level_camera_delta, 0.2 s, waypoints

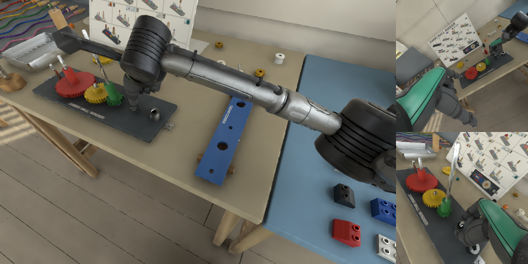R -152 309 333, -32 95 -3, -7 0 100, 6, tips 16 31 124, 16 59 125, 6 44 64, -10 42 57, -22 41 52. L -447 49 205, 9 100 -4, -44 1 -90, 70, tips 15 11 123, 16 -104 124, 6 -43 75, -10 -40 67, -21 -38 62. Base. Head 0 34. Camera 355, 0 79 61, 100 0 0

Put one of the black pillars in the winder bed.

R500500500500500500501t500499500i500501500m500500500r500499501l501499501 L518498514500498500484t500488501i500511501m500500500r500500499l500499497 B500500500
